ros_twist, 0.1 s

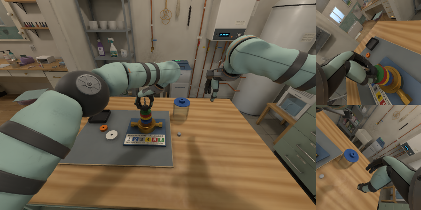R 570 -197 239, 0 0 -100, 100 0 0, 44, tips 12 11 104, 18 67 105, 3 68 105. L 598 71 154, 0 1 -100, -8 -100 -1, 25, tips 12 -20 104, 18 -59 106, 3 -57 105. Base. Head 1 28. Camera 156 1 488, 81 2 -59, 2 -100 0

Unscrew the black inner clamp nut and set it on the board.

right_twist: {linear: {x: 0.000, y: 0.000, z: 0.000}, angular: {x: 0.00, y: 0.00, z: 0.00}}
right_gripper: {position: 0.044}
right_thumb: {thumb_x: 0.000, thumb_y: 0.000, thumb_z: 0.000}
right_index: {index_x: 0.000, index_y: 0.000, index_z: 0.000}
right_middle: {middle_x: 0.000, middle_y: 0.000, middle_z: 0.000}
left_twist: {linear: {x: -0.001, y: -0.003, z: -0.001}, angular: {x: -0.02, y: 0.00, z: -0.98}}
left_gripper: {position: 0.028}
left_thumb: {thumb_x: -0.001, thumb_y: 0.012, thumb_z: 0.000}
left_index: {index_x: 0.001, index_y: -0.014, index_z: 0.000}
left_middle: {middle_x: 0.001, middle_y: -0.014, middle_z: 0.000}
cmd_vel: {linear: {x: 0.000, y: 0.000}, angular: {z: 0.00}}
head: {pan: 0.00, tilt: 0.00}
